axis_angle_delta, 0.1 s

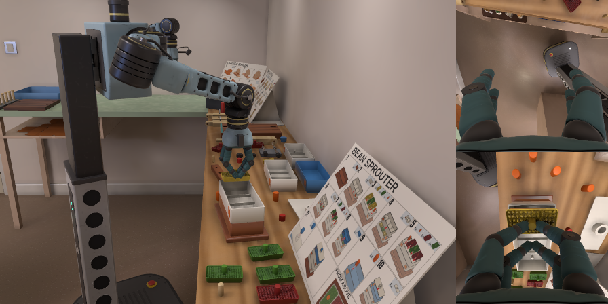R 242 -444 136, 0 0 -100, 95 -32 0, 7, tips 19 -11 131, 19 12 132, -19 6 130, -19 -6 130. L 342 309 302, 0 0 -100, -34 -94 0, 112, tips 19 66 131, 19 -66 131, -19 -66 131, -19 66 131. Base. Camera -278 -1313 543, 46 82 -32, 87 -49 1

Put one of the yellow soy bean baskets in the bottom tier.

right position: 0.0 0.0 -0.6; rotation: 0.07 0.10 -0.99 0.2; gripper: 0.0; thumb: 0.0 0.8 -0.3; index: 0.0 -1.3 -0.5; middle: 0.0 -0.9 -0.4; ring: 0.0 0.9 -0.4
left position: 0.0 0.0 0.0; rotation: -0.97 0.25 -0.05 0.1; index: 0.0 0.0 0.0; middle: 0.0 0.0 0.0
base: 0.0 0.0 0.0
